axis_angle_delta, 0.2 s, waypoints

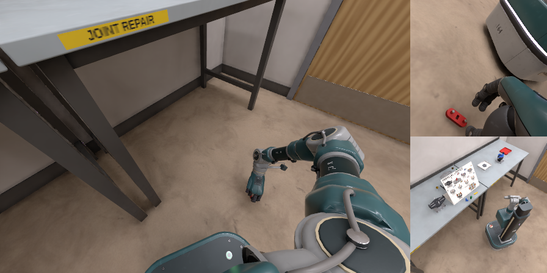R 306 -373 61, 1 1 -100, -81 59 0, 32, tips 15 23 124, 24 70 126, 6 70 125, -10 40 66, -22 40 59. Base. Camera 124 -31 866, 61 -23 -76, -36 -93 0

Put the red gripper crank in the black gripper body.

position: -0.6 -0.8 -2.0; rotation: -0.08 0.06 -1.00 3.3; gripper: 3.2; thumb: 0.0 0.0 0.1; index: 0.0 0.0 0.0; middle: 0.0 0.0 0.0; ring: 0.0 0.0 0.0; little: 0.0 0.0 0.0
base: 0.0 0.0 0.0
